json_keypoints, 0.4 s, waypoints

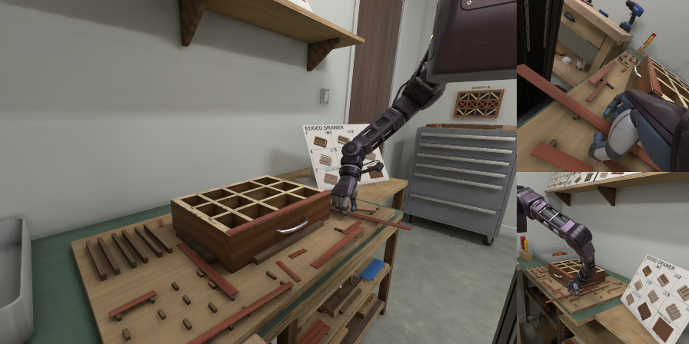R 268 -237 23, -17 2 -99, 10 99 0, 17, tips 14 18 90, 14 60 92, 5 37 62, -9 34 56, -18 33 50. Base. Camera 106 458 322, 57 -78 -25, -81 -59 0
{"arm": {"points": [288.2, -239.0, 140.9, 265.8, -255.4, 22.7, 269.5, -218.2, 22.7], "thumb": [13.8, 18.5, 90.2], "index": [14.1, 60.0, 91.9], "middle": [5.3, 36.9, 62.3], "ring": [-8.6, 33.6, 55.6], "little": [-18.1, 32.8, 50.3]}, "base": [0.0, 0.0, 0.000]}

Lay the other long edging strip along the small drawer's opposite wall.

{"arm": {"points": [288.3, -239.0, 140.6, 266.3, -250.8, 22.4, 269.1, -222.8, 22.4], "thumb": [14.8, 23.6, 90.3], "index": [15.3, 51.2, 91.9], "middle": [5.3, 36.9, 62.4], "ring": [-8.7, 33.5, 55.1], "little": [-17.9, 32.9, 50.4]}}
